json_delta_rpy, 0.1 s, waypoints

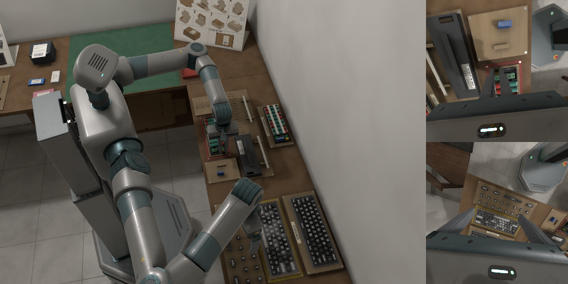R 356 -531 1050, 0 0 -100, 0 100 0, 128. L 481 -54 828, 0 -1 -100, -98 20 0, 13. Base. Camera 120 -959 2191, 20 57 -80, 93 -37 -4

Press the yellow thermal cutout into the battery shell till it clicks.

{"right": {"position": {"x": -0.2, "y": 0.4, "z": -0.2}, "rotation": {"roll": -0.1, "pitch": -0.1, "yaw": 0.0}}, "left": {"position": {"x": -0.9, "y": -0.1, "z": 1.1}, "rotation": {"roll": 0.1, "pitch": 0.0, "yaw": -0.5}, "grip": 0.18}, "base": {"forward": 0.2, "left": -0.2, "turn_left": 0.0}}
